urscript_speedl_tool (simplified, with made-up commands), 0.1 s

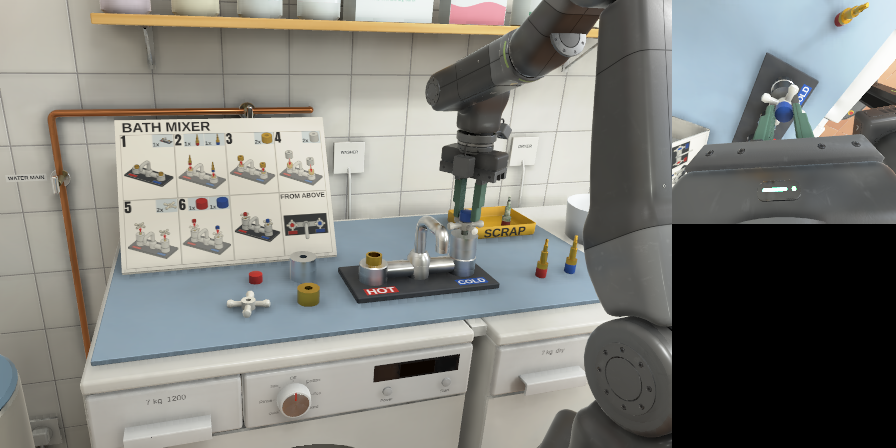R 256 330 943, 0 100 0, 74 0 -68, 25. Base. Camera 471, 1 36 93, 100 -3 0

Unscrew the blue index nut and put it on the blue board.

speedl(in_tool([0.000, 0.000, 0.000, 0.01, 0.00, -2.04]), a=5)
rq_move(255)
set_base([0.000, 0.000, 0.00])
